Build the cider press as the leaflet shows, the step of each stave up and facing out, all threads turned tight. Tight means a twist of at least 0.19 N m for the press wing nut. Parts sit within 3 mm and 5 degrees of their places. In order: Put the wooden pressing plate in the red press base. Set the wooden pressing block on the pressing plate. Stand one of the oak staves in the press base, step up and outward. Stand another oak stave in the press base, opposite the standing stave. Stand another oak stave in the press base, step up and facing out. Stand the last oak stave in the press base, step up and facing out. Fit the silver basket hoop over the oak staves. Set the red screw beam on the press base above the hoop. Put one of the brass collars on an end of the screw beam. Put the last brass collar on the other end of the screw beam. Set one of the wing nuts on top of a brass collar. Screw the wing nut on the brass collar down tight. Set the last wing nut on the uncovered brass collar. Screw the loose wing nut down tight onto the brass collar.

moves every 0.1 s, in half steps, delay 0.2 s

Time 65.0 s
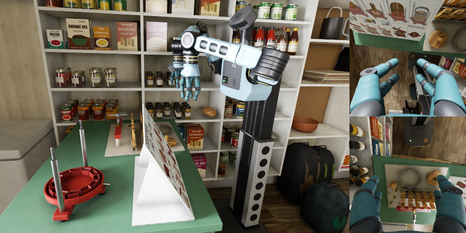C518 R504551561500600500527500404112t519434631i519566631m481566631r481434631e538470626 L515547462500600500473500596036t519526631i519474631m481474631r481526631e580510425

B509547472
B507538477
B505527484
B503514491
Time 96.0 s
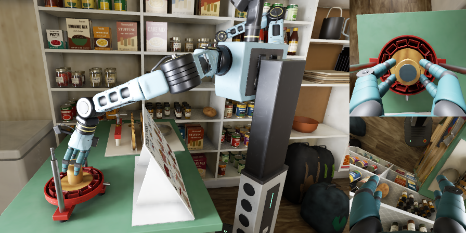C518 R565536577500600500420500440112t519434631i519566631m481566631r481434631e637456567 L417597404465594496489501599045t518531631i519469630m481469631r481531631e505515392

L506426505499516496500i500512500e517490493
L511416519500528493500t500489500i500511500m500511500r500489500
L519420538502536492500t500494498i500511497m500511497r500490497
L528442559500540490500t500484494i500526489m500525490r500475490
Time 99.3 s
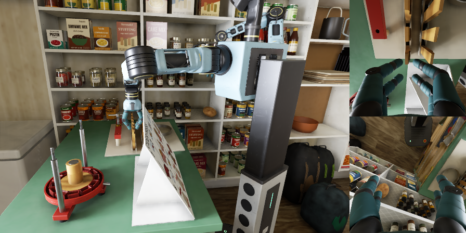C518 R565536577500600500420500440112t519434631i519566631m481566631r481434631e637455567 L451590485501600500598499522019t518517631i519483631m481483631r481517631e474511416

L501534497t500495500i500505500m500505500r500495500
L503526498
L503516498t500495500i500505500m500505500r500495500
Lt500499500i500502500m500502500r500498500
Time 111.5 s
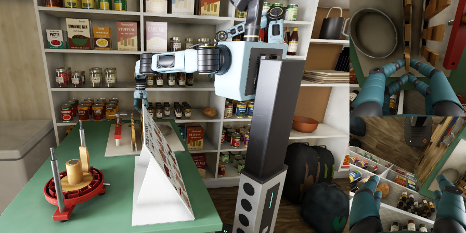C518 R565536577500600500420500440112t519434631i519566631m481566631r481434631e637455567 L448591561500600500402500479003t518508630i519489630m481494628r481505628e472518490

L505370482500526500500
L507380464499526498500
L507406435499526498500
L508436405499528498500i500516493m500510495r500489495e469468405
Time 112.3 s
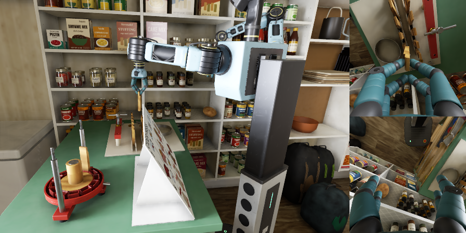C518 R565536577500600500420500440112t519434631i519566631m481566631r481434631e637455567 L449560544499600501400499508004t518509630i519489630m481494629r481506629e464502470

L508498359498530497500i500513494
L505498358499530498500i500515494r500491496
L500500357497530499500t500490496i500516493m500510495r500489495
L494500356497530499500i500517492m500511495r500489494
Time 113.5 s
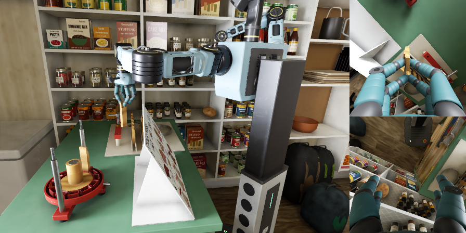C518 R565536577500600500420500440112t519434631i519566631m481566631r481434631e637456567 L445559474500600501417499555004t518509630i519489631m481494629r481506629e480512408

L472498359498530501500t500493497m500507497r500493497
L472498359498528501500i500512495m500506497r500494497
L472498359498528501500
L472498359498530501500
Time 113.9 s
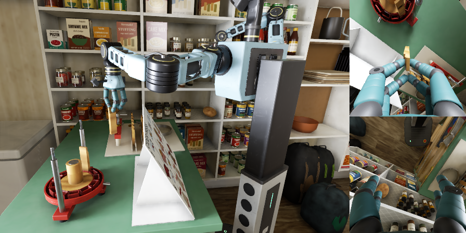C518 R565536577500600500420500440112t519434631i519566631m481566631r481434631e637455567 L439559451500600501427499569004t518509630i519489631m481494629r481506629e492517399

L472498359498530501500
L469496359498530501500
L472496359498528501500
L472496359498528501500
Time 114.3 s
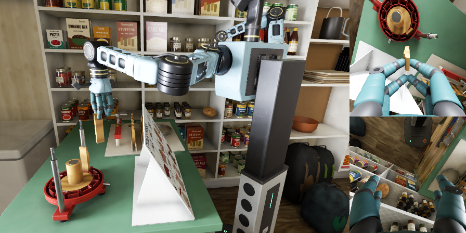C518 R565536577500600500420500440112t519434631i519566631m481566631r481434631e637455567 L434559428500600502440499580004t518509630i519489631m481494629r481506629e501517394

L473498361497528502500e505490497
L473496364497528502500e494492502
L475498379497526502500e485496506
L482498406498520501500e483496507
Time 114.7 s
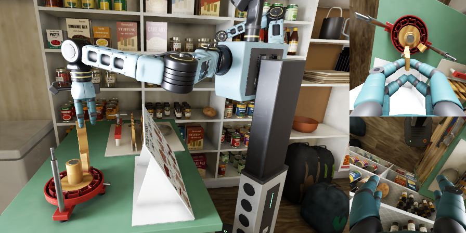C518 R565536577500600500420500440112t519434631i519566631m481566631r481434631e637455567 L429558405500600502454499589004t518509630i519489631m481494629r481506629e504515392

L489498437497514502500e491494504
hold
hold
hold
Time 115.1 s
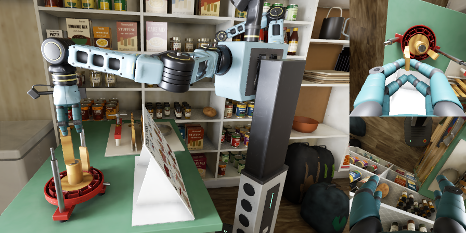C518 R565536576500600500420500440112t519434631i519566631m481566631r481434631e637455567 L426558390500600501464499593004t518509630i519489631m481494629r481506629e502515393

hold
hold
hold
hold
hold
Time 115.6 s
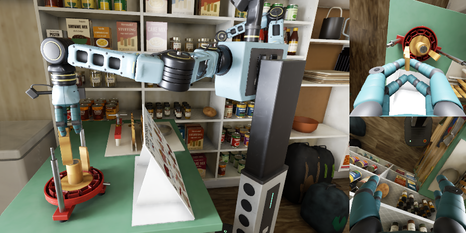C518 R565536577500600500420500440112t519434631i519566631m481566631r481434631e637456567 L425558390500600500465500594004t518509630i519489631m481494629r481506629e502514393

L506498501
hold
hold
hold
hold
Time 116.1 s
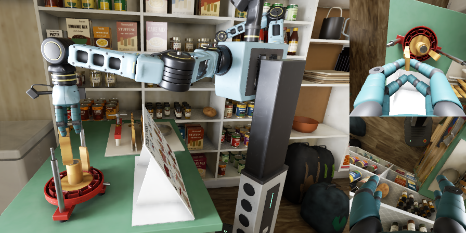C518 R565536577500600500420500440112t519434631i519566631m481566631r481434631e637456567 L426558390500600500465500594004t518509630i519489631m481494629r481506629e502514393

L504512502499498498500
L505530504
L505560504
L504586502497500499500
L503600501e499526503
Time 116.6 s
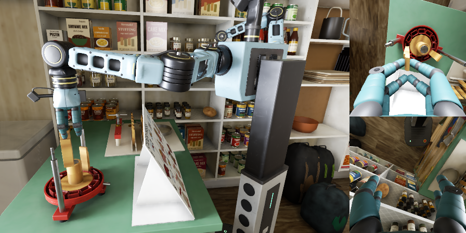C518 R565536577500600500420500440112t519434631i519566631m481566631r481434631e637456567 L426561390500600500464501593004t518509630i519489631m481494629r481506629e502514393

L504598499500500500500
L504580499
L504560499
L504544502
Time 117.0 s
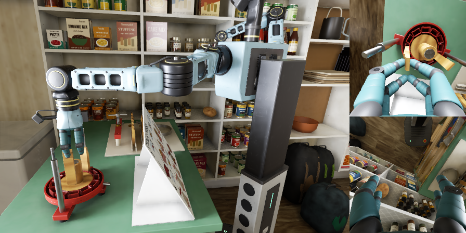C518 R565536577500600500420500440112t519434631i519566631m481566631r481434631e637455567 L426578390501600499464502593004t518509630i519489631m481494629r481506629e502518393

L504536502
L503532501
L502528499
L502518499
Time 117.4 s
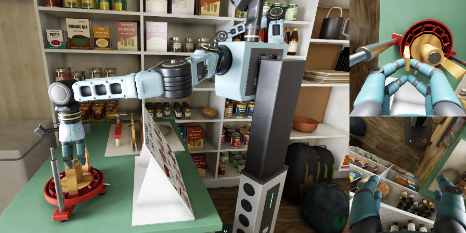C518 R565536577500600500420500440112t519434631i519566631m481566631r481434631e637455567 L426586390501600499464501593004t518509630i519489631m481494629r481506629e502520394

hold
hold
L504500499
hold
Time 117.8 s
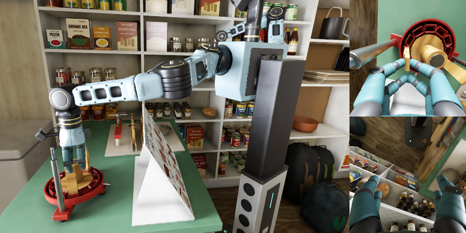C518 R565536577500600500420500440112t519434631i519566631m481566631r481434631e637455567 L426589390501600499464501593004t518509630i519489631m481494629r481506629e501520394

hold
Lt500496499i500506498m500503499r500496499
Lt500501500i500499500m500499500r500499500
Lt500502500i500498500m500498500r500502500
Lt500504500i500496500m500496500r500504500
Lt500507500i500494500m500494501r500507501
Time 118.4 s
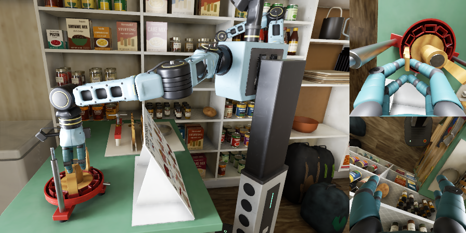C518 R565536577500600500420500440112t519434631i519566631m481566631r481434631e637455567 L426589390501600499464501593005t518509631i519488631m481493629r481507629e501520394

Li500496500m500493501r500508501
Li500498500m500494501
Lm500495501r500504501
L503490501m500497501r500503501
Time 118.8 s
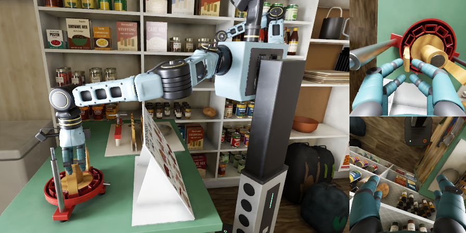C518 R565536577500600500420500440112t519434631i519566631m481566631r481434631e637455567 L426589390501600499464501593017t518516631i519483631m481488630r481513630e501520394

L503476501
L504462502500496500500e505496497
L504450509500492500500e505496497
L510454529500484500500
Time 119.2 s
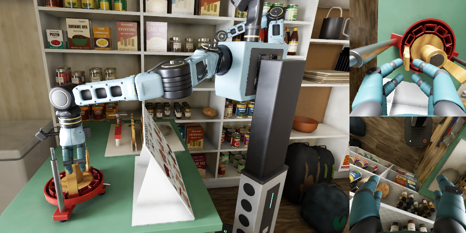C518 R565536577500600500420500440112t519434631i519566631m481566631r481434631e637455567 L426588390501600499464501593019t518517631i519482631m481483631r481517631e501520394

L515472558500474500500
L521490585500466500500
L523502605500460500500e506506498
L527508617500456500500e501510502
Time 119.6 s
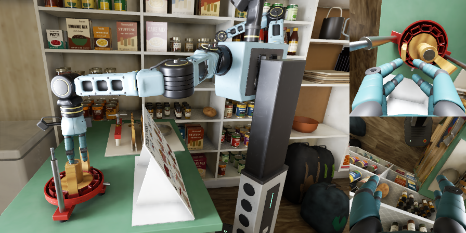C518 R565536577500600500420500440112t519434631i519566631m481566631r481434631e637456567 L427581395501600499457501590019t518517631i519482631m481483631r481517631e503519393

L528510623502454499500e493510505
L530510625502454499500e484508508
L530510625503452501500e476504511
L530510625503452501500e473504514
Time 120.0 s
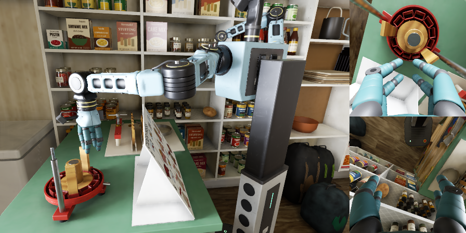C518 R565536577500600500420500440112t519434631i519566631m481566631r481434631e637455567 L431582413501600498436502577019t518517631i519482631m481483631r481517631e504520393

L530510625503452501500e466504518
L528510626502454499500
L527510625502454499500
L528510623502454499500
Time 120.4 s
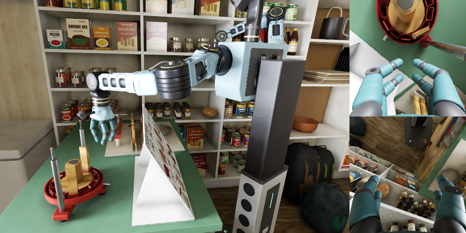C518 R565536577500600500420500440112t519434631i519566631m481566631r481434631e637456567 L435584434501600499418501557019t518517631i519482631m481483631r481517631e500521395

L528508623503452501500
L531508624503452501500e436488548
L531508624503454501500e433484555
L528508623501454502500
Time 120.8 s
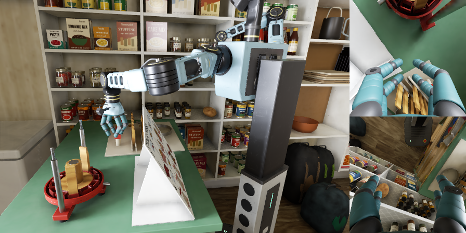C518 R565536577500600500420500440112t519434631i519566631m481566631r481434631e637455567 L439586455501600499406501533019t518517631i519482631m481483631r481517631e491519400

L528508623500454500500
L528510623500452500500
L527510622502454499500
L524508607503460501500
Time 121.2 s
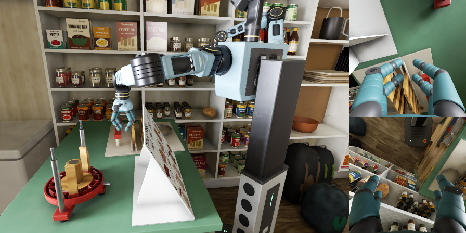C518 R565536577500600500420500440112t519434631i519566631m481566631r481434631e637455567 L443587476500600499400500506019t518517631i519482631m481483631r481517631e479515410

L520506583503468501500
L514504553503480501500
hold
L504498509500496500500
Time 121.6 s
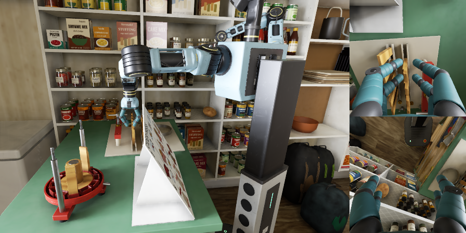C518 R565536577500600500420500440112t519434631i519566631m481566631r481434631e637455567 L447589494500600500402500483019t518517631i519482631m481483631r481517631e469510425

L504498502500498500500
hold
hold
L502510499
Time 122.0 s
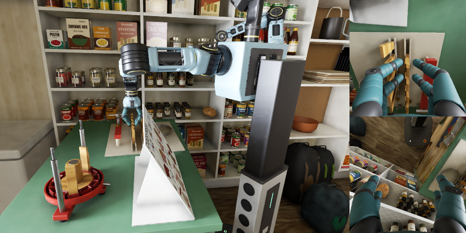C518 R565536577500600500420500440112t519434631i519566631m481566631r481434631e637455567 L448589498500600500402500478019t518517631i519482631m481483631r481517631e468509428

L502524499501502502500
L502534499
L502536499t500496500i500505500m500504500r500495500
L502526499
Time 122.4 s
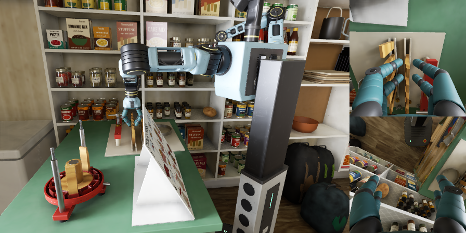C518 R565536577500600500420500440112t519434631i519566631m481566631r481434631e637455567 L448591498500600500403500478019t518517631i519482631m481483631r481517631e467509428

L503516498t500496500i500505500m500504500r500495500
Lt500496500i500504500m500504500r500496500
Lt500497499i500505498m500505498r500494498
Lt500489495i500518491m500518492r500481491
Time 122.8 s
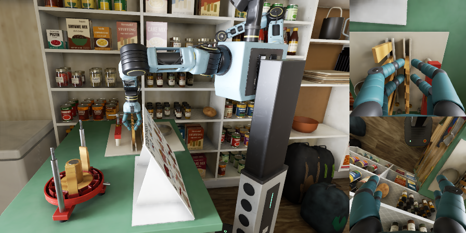C518 R565536577500600500420500440112t519434631i519566631m481566631r481434631e637455567 L448596498500600500402500478010t518514631i519487631m481486631r481513631e467510430

Lt500481490i500529482m500530482r500470481
Lt500482489i500528481m500532479r500468478
Lt500489494i500518489m500524486r500475485
L502490499t500496498i500508496m500516493r500484492
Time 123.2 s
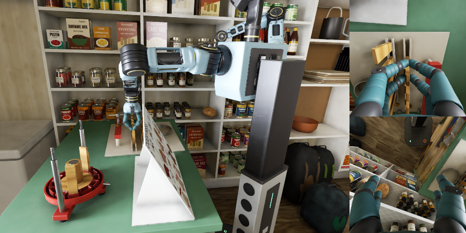C518 R565536577500600500420500440112t519434631i519566631m481566631r481434631e637455567 L448597497500600500402500478000t518507628i519496627m481490630r481509630e467510430

L502476499t500503501i500498501m500506498r500494498
L502450499500508500500t500505502i500494502m500502499r500498499
L502422496500520500500r500497499
L500404486500532500500t500498499i500502499m500509496r500491496
